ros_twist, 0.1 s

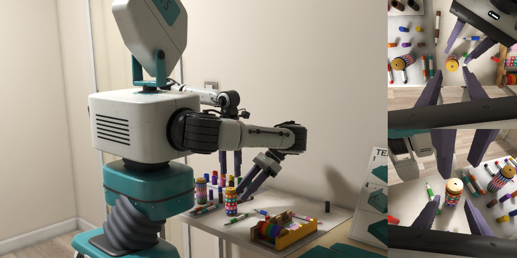R 424 -26 75, -61 35 -71, 50 87 0, 58. L 392 -8 161, 0 0 -100, 13 -99 0, 48. Base. Camera -676 -1018 618, 65 73 -20, 74 -67 -4

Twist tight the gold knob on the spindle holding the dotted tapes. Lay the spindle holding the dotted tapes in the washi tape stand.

right_twist: {linear: {x: -0.061, y: 0.035, z: -0.077}, angular: {x: 0.00, y: 0.00, z: 0.00}}
right_gripper: {position: 0.058}
left_twist: {linear: {x: 0.004, y: -0.006, z: -0.120}, angular: {x: 0.00, y: 0.00, z: 0.00}}
left_gripper: {position: 0.048}
cmd_vel: {linear: {x: 0.000, y: 0.000}, angular: {z: 0.00}}
